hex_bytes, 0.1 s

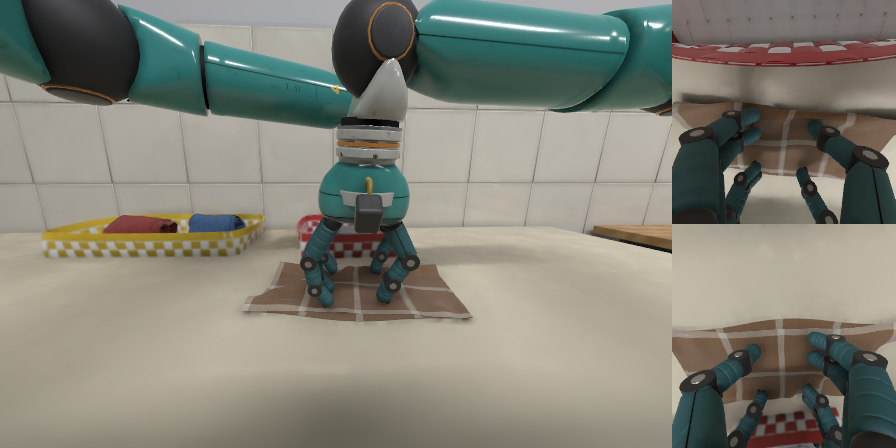R 23 131 244, -4 99 15, -100 -4 2, 49, tips 0 -34 146, 12 33 147, -12 33 147. L 28 132 330, -5 99 -14, 100 4 -2, 50, tips 0 34 146, 12 -33 147, -12 -33 147. Base. Head -3 12. Camera 933, 0 21 98, 100 0 0

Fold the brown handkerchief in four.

8028018148008008009A980080080080080080080080080080380081580080080099B800800800800800800800800800800800800800800
